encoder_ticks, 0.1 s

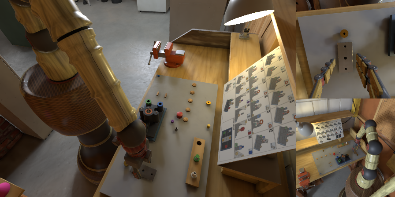R joints 67 28 41 82 0 30 -25, 250 -528 846, 0 1 -100, 68 73 0, 60. Torso joints 294. Base. Camera 244 -775 1522, 17 65 -74, 94 -34 -8
2816,2364,2514,2977,2052,2385,1764,60,294,0,0,2048

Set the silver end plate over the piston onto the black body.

2816,2365,2515,2977,2050,2382,1772,60,294,0,0,2048
